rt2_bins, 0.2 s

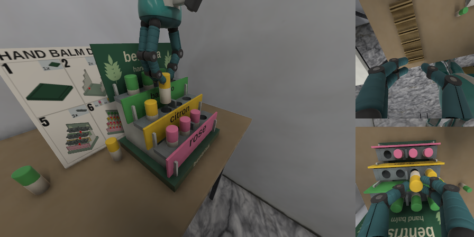R 446 -160 226, -1 2 -100, -37 93 2, 19, tips 0 -18 146, 12 19 147, -12 18 147. L 270 399 342, 0 1 -100, 3 -100 -1, 26, tips 0 22 145, 12 -21 146, -12 -21 147. Base. Head -30 33. Camera 185 -44 291, 73 -42 -55, -50 -87 0

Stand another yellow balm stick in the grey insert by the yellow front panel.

0 130 127 111 130 127 128 246 128 128 128 128 128 128 128 128 128 128 128 128 128 128 128 202 128 128 128 128 128 128 128 128 128 128 128 128 128 128
